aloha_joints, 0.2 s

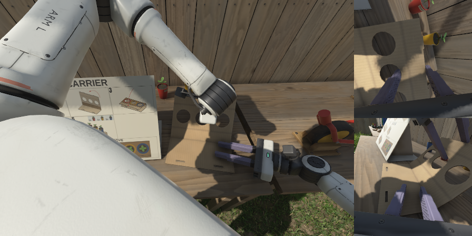R joints 57 33 -84 81 141 -47 86, 430 57 838, -16 93 -33, 99 17 0, 36. L joints 117 25 -128 120 -121 80 38, 518 190 937, 63 33 -71, 63 33 71, 65. Torso joints 338. Base. Head 36 49. Camera 131 46 1304, 53 39 -75, 59 -81 0
[2.039, 0.429, -2.228, 2.097, -2.110, 1.398, 0.668, 0.51, 0.987, 0.572, -1.461, 1.421, 2.468, -0.816, 1.508, 0.28, 0.338, 0.000, 0.000, 0.000, 0.630, 0.853]

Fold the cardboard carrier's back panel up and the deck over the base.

[2.047, 0.374, -2.232, 2.156, -2.154, 1.492, 0.768, 0.61, 0.994, 0.568, -1.495, 1.416, 2.432, -0.797, 1.530, 0.28, 0.337, 0.000, 0.000, 0.000, 0.629, 0.853]
